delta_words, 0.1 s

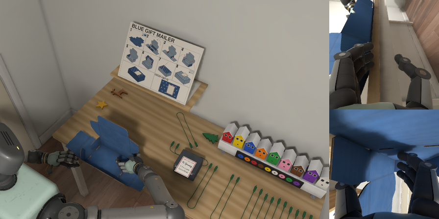R -156 1423 897, -48 53 70, -78 12 -62, 55, tips 0 -37 145, 23 36 147, 0 36 146, -23 36 146. L -437 1498 915, 99 9 -7, -9 100 1, 45, tips 0 32 145, 23 -30 147, 0 -30 146, -23 -29 146. Base. Camera 2243, 2 75 66, 100 -3 0

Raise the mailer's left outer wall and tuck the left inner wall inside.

R left 1 down 17 near 3 tipright 1 close 2t500502500i500513502m500500500r500500500 L right 2 up 21 away 4 cw 6 tipleft 2 open 1t500500500i500500499m500500500r500498500 B500500500
